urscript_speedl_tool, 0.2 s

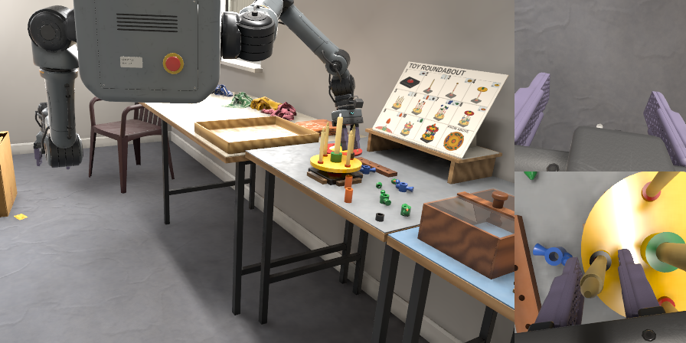R 331 402 1476, 16 93 -32, -88 -1 -47, 35. L -734 546 1608, -13 97 20, 99 11 7, 94. Base. Camera 1300, 1 32 95, 100 -4 0

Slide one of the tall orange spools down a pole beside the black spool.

speedl(in_tool([0.068, 0.001, -0.169, 0.00, 0.00, 0.00]), a=5) # right
rq_move(160) # right
speedl(in_tool([0.000, 0.000, 0.000, 0.00, 0.00, 0.00]), a=5) # left
rq_move(0) # left
set_base([0.000, 0.000, 0.00])
